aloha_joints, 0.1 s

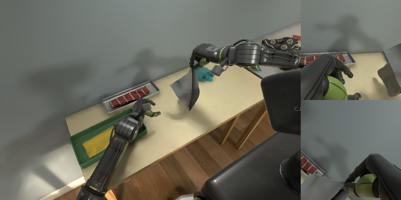R joints 81 59 -64 133 45 -79 59, 485 -181 1069, 42 1 -91, 89 19 41, 0, tips 15 42 126, 17 55 126, 6 45 63, -10 43 56, -22 42 51. L joints 38 37 -50 113 45 -42 70, 485 0 912, -1 -79 -61, -99 9 -10, 22, tips 15 -21 124, 15 -72 125, 6 -44 74, -10 -40 66, -21 -39 60. Torso joints 378. Base. Camera 53 259 1515, 59 -32 -74, -50 -87 -2
[0.668, 0.653, -0.866, 1.980, 0.788, -0.735, 1.219, 0.23, 0.015, -0.021, 0.124, 0.015, -0.072, 0.125, 0.006, -0.044, 0.074, -0.010, -0.040, 0.066, -0.021, -0.039, 0.060, 1.419, 1.030, -1.111, 2.325, 0.777, -1.371, 1.034, 0.00, 0.015, 0.042, 0.126, 0.017, 0.055, 0.126, 0.006, 0.045, 0.063, -0.010, 0.043, 0.056, -0.022, 0.042, 0.051, 0.378, 0.000, 0.000, 0.000]

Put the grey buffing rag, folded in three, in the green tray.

[0.682, 0.655, -0.868, 1.977, 0.819, -0.740, 1.213, 0.23, 0.014, -0.021, 0.125, 0.015, -0.073, 0.125, 0.006, -0.044, 0.073, -0.010, -0.040, 0.066, -0.021, -0.039, 0.059, 1.413, 1.053, -1.101, 2.304, 0.828, -1.308, 0.975, 0.00, 0.016, 0.057, 0.121, 0.019, 0.039, 0.120, 0.006, 0.045, 0.063, -0.011, 0.043, 0.056, -0.021, 0.041, 0.051, 0.378, 0.000, 0.000, 0.000]
